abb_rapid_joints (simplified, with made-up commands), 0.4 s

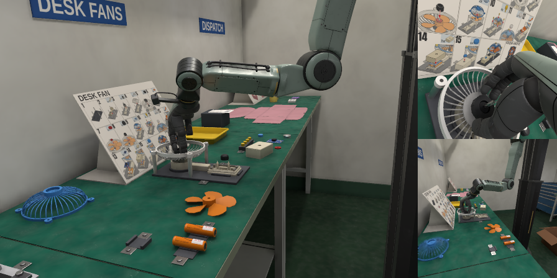R joints -25 6 92 -35 -88 73, 555 96 876, -1 0 -100, 63 -77 -1, 46, tips 19 23 149, 31 88 150, 8 88 150, -13 49 77. Torso joints 782. Base. Camera 88 969 1156, 38 -89 -25, -93 -37 -6
MoveAbsJ [-24.9,6.2,91.9,-35.4,-88.4,73.3], v10, fine, tool0;
g_MoveTo 46.0;
Set_thumb [19.3,23.2,149.0];
Set_index [31.0,88.3,150.1];
Set_middle [8.3,88.1,149.6];
Set_ring [-13.3,49.3,76.6];
Set_torso [782.1];
Set_base [0.0,0.0,0.0];

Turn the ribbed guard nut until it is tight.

MoveAbsJ [-18.6,-1.1,100.3,-23.3,-70.0,40.2], v150, fine, tool0;
g_MoveTo 45.4;
Set_thumb [19.2,24.1,149.0];
Set_index [31.0,88.4,150.0];
Set_middle [8.5,88.3,149.6];
Set_ring [-13.3,48.3,79.6];
